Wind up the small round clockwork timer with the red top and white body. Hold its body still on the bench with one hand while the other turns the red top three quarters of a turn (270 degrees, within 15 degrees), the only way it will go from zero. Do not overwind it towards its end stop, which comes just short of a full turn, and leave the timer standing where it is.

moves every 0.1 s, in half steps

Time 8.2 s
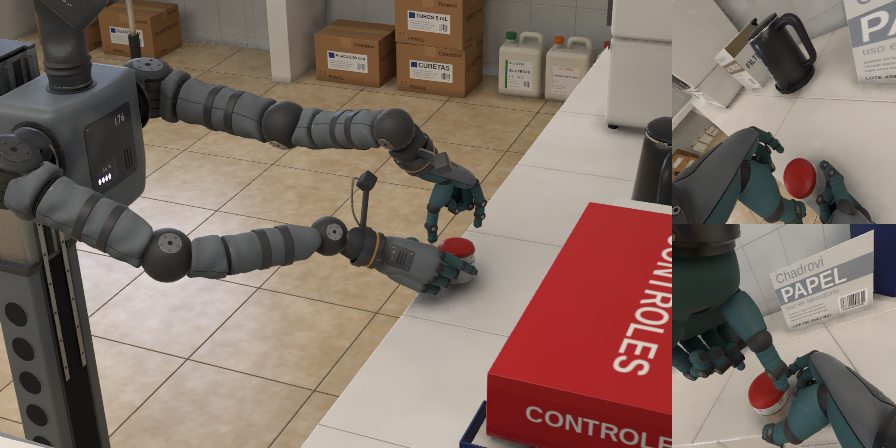C528 R537732647558554561574497433049t516503625i515591626m506543573r490540566l479539559e426702611 L539717650500600500414500449051t515498624i515409625m506456575r490460566l478461560e469682685

R506508510t500502499i500499499m500500501r500500501e514484527 L494514501
R501504506t500509500i500491500e510488520 L496510500
R498502504t500512500i500488500e507492512 L496506500
Rt500512500i500488500e505494509
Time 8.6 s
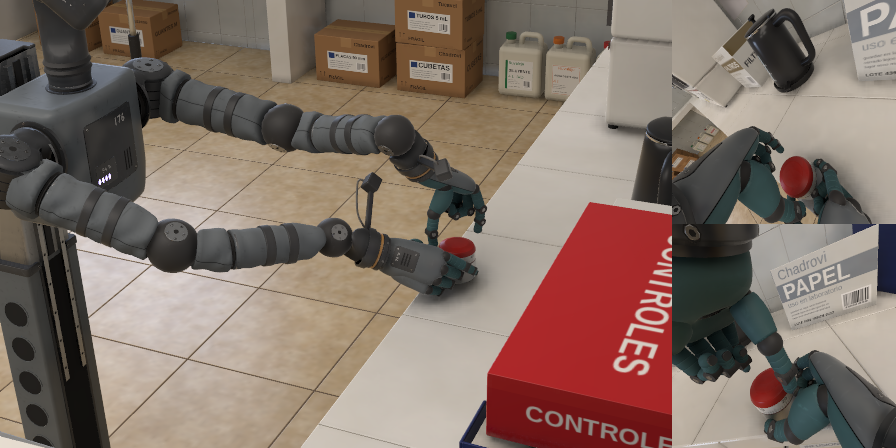C528 R538733649558554561574497433038t516510625i515583626m506543574r490540566l479539559e428700615 L539720650500600500414500449051t515498624i515409625m506456575r490460566l478461560e469684685

Rt500501500i500499500 L494500501501500502500
Rt500511499i501488499m500500498r500501498l500500499
Rt501522497i502477497m500500497r500500497l500500497
Rt502528495i503472495m500500497
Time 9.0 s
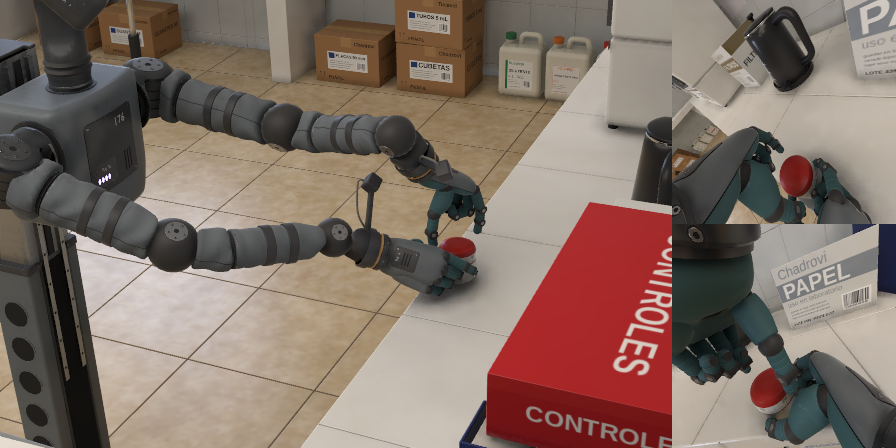C528 R538733649558554561574497433036t515511624i515582625m506543572r490540564l479539558e428700615 L539720650499600500414499449051t515498624i515409625m506456575r490460566l478461560e469683684

Rm500500497r500500497l501500497
R491496501t502530494i503470493m500500497r500500497 L492496502
R488496500m500500497r500500497l501501498 L489496502
Rm500500497r500500497l500500498
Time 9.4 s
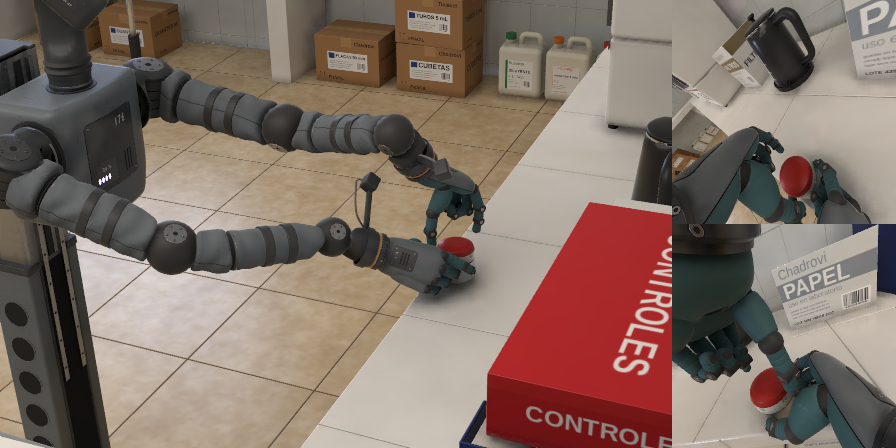C528 R537733649558554561574497433036t515512624i515582625m506543568r490540561l479540555e428701614 L538719650499600500414499449051t515498624i515409625m506456575r490460566l478461560e469684685

hold
Rm500500497r500501497l500500498
L494498501
Rm500500497l500501498 L494502501t500499500i500501500
L495514503
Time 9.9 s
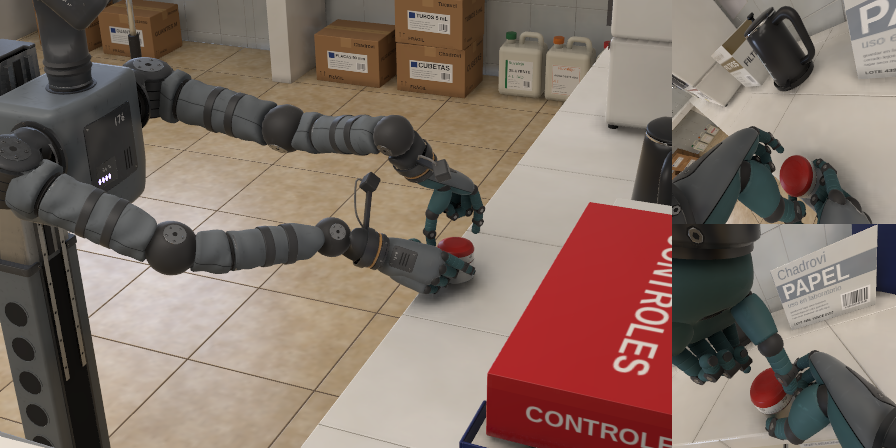C528 R537733649558554561574497433036t515512624i515582625m506544564r490541558l479540552e428701614 L538720651499600500414499449050t515498624i515409625m506456575r490460566l478461560e469684685

Rm500501498r499501499l500501499 L498524504501498497500
L497522502t500494500i500506500m500500499l501500499
L494516501t500496500i500504500l501500500
Rm500501500r500501499l500501499 L494510501t500492500i500509500
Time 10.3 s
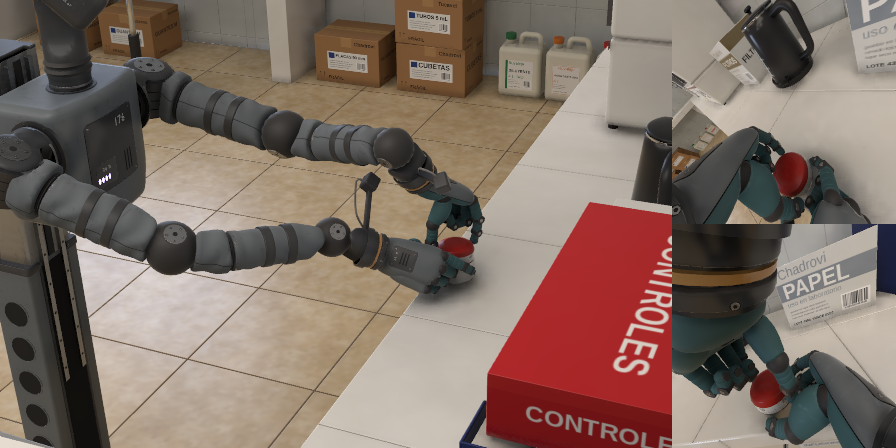C528 R537733649558554561574497433036t515512624i515582625m506544563r490541557l478541551e428701614 L538725651500600500414500448043t515493624i515414625m506456574r490460566l479461559e468687685

L496506500t500488500i500511500
Lt500496500i500505500
Lt500491500i500510500m500500498r500500498l500499498
Lt501484498i501517498m500500497r500500497l500500497
L494500501500508500500t501482498i501518498m500500497
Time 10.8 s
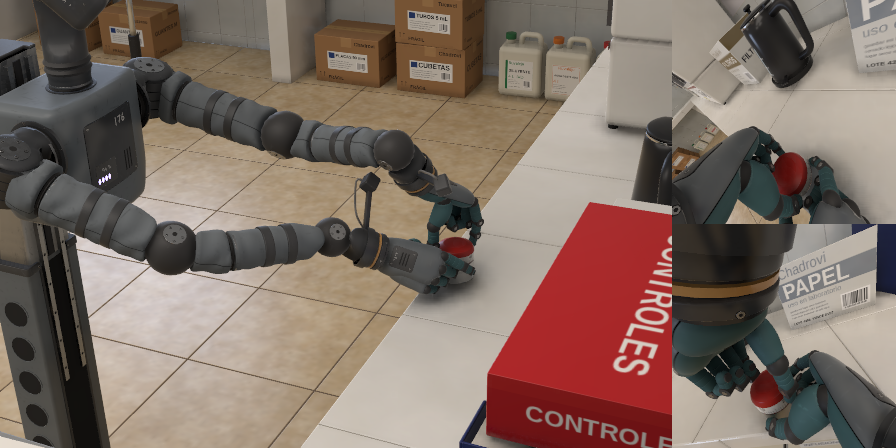C528 R537733649558554561574497433036t515512624i515582625m506545563r490542556l478542551e428701614 L539725651500600500414500448037t515489624i515418625m506456572r490460564l479461558e468687685

L494500501500530500500t501480497i502520497m500500497r500500497l501500497
L495500503500556500500t501481498m500500497r500500497
L497500502498582501500t500481498m500500497l501499498e514528578
L497500502498598501500t499481498m500500497r500500497l500500498
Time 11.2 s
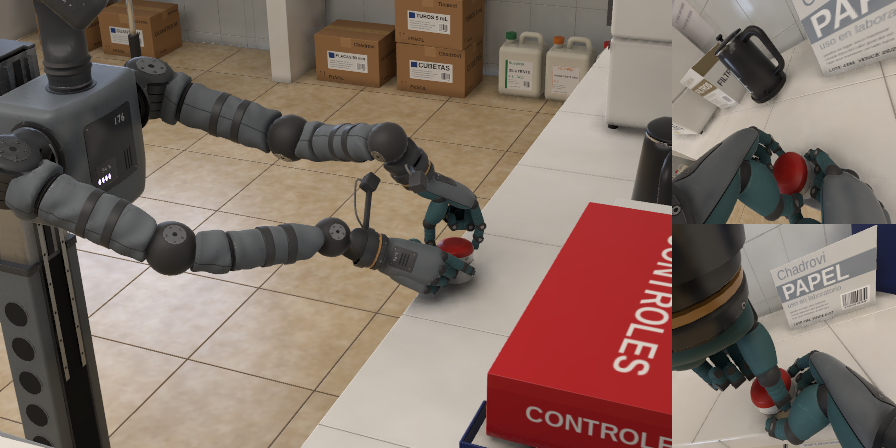C528 R537733649558554561574497433037t515511624i515581625m506545563r490542556l478542551e428701614 L539725651500600500401500486037t516489624i514418625m506456568r490460561l479461555e470693698

R496496500 L494500501500604500500
L495500499500602500500m500500497r500499497l500500498
L495500499500596500500
L495500499500590500500m500500497l500499498
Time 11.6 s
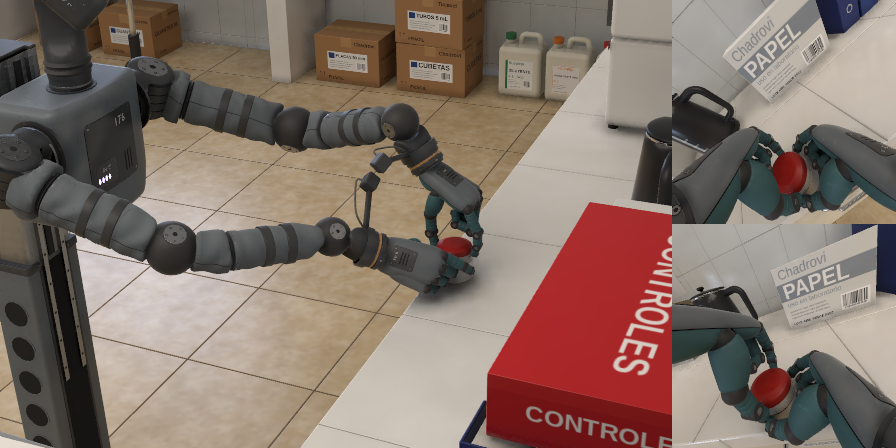C528 R537733649558554561574497433037t515511624i515580625m506545563r490542556l478542551e428701614 L539725651500600500419500558036t516488624i514417625m506456565r491459558l479460553e471694709

L495500499500578500500m500499498r499499499
L495500499498564501500t499485498i502518498
L493500500499540503500t500494500i501507500m500500501r500499500l500500501
L493498500t500501500i500499500r501501501
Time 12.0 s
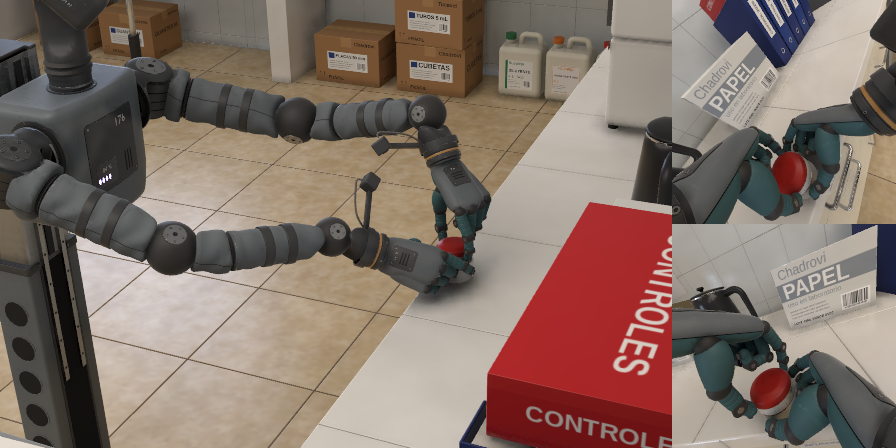C528 R537733649558554561574497433037t515511624i515580625m506545563r490542556l478542551e428701614 L539725651500600500454500589037t515488624i514417625m506455563r490458557l478460552e473688705

L494496501502500499500i500499500
L494492501502494499500t500502500i500499500
L494492501500470500500t500502500i500499500
L494496501500442500500t500505500i500496500m500500501
